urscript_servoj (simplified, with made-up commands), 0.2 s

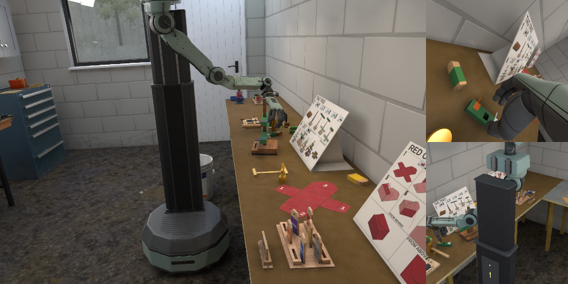R joints -110 38 44 -38 -89 84, -8 604 78, 8 -17 -98, 90 43 0, 49, tips 19 22 148, 30 90 150, 9 90 149, -13 48 80. Torso joints 755. Base. Camera 1824 230 601, -95 0 -32, 2 100 -6
servoj([-1.9216, 0.6588, 0.7719, -0.6603, -1.5566, 1.4637])
rq_move(147)
set_thumb([0.019, 0.022, 0.148])
set_index([0.030, 0.090, 0.150])
set_middle([0.009, 0.090, 0.149])
set_ring([-0.013, 0.048, 0.080])
set_torso([0.755])
set_base([0.000, 0.000, 0.0000])

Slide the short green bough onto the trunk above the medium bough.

servoj([-1.9283, 0.6763, 0.7194, -0.6646, -1.5344, 1.4762])
set_ring([-0.013, 0.048, 0.079])
set_base([0.000, 0.000, 0.0002])
